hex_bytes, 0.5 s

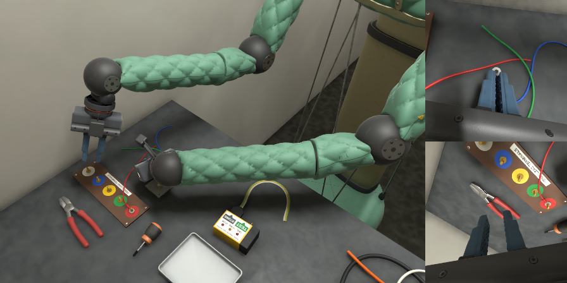R -303 661 566, -27 89 -37, 93 34 14, 22. L -191 789 653, -43 64 64, 83 -1 56, 5. Camera 1585, 0 73 68, 100 0 0

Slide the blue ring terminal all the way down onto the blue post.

80E88381D7A47D3359CD9800800800800800800FFF
